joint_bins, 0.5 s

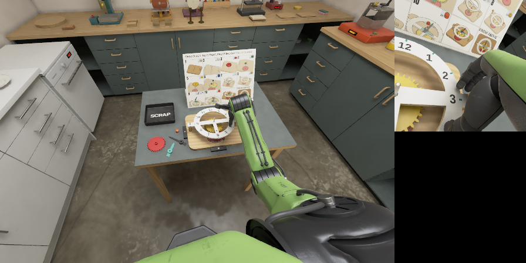R joints 24 19 93 -85 30, 589 -334 87, 0 0 -100, 84 -55 0, 57, tips 15 10 125, 21 79 125, 4 85 126, -14 90 121. Torso joints 771. Base. Camera 123 -22 669, 59 -16 -79, -27 -96 0

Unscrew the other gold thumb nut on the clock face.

131 138 118 129 144 153 128 128 128 128 131 128 128 129 128 128 128 128 128 128 128 128
